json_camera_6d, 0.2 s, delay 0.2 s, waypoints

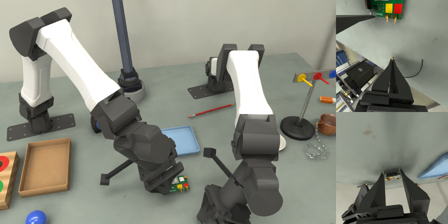R -13 182 772, 59 52 62, -23 -62 75, 44. L 75 235 698, -48 81 34, 86 35 38, 3. Camera 648, 1 -77 -64
{"right": {"position": [-0.013, 0.182, 0.772], "rotation": [-0.775, 0.582, 0.246, -0.232, -0.624, 0.746], "gripper": 0.044}, "left": {"position": [0.075, 0.235, 0.698], "rotation": [-0.192, -0.474, 0.859, 0.856, 0.347, 0.383], "gripper": 0.003}}

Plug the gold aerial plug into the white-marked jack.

{"right": {"position": [-0.013, 0.182, 0.772], "rotation": [-0.774, 0.584, 0.247, -0.232, -0.623, 0.747], "gripper": 0.034}, "left": {"position": [0.072, 0.231, 0.711], "rotation": [-0.192, -0.474, 0.859, 0.856, 0.347, 0.383], "gripper": 0.000}}
